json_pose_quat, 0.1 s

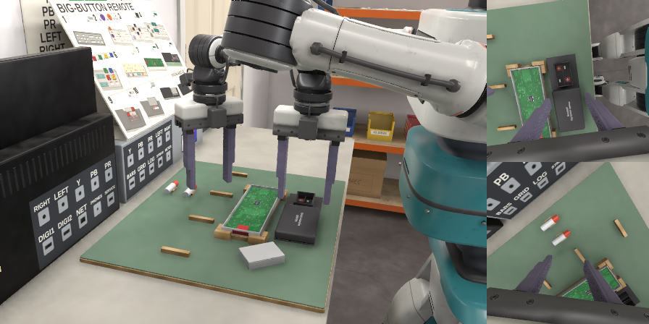R 513 -20 908, -1 0 -100, -74 -68 1, 71. L 314 3 913, -1 1 -100, -100 1 1, 76. Base. Camera 257 773 1267, 21 -91 -36, -97 -24 3
{"right": {"position": [0.513, -0.020, 0.908], "rotation": [0.002, 0.916, -0.401, -0.003], "gripper": 0.071}, "left": {"position": [0.314, 0.003, 0.913], "rotation": [0.002, -0.704, 0.710, 0.006], "gripper": 0.076}, "base": [0.000, 0.000, 0.000]}

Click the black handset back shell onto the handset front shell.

{"right": {"position": [0.563, -0.031, 0.908], "rotation": [0.001, 0.975, -0.223, 0.001]}, "left": {"position": [0.317, -0.001, 0.913], "rotation": [0.002, -0.704, 0.710, 0.002]}}
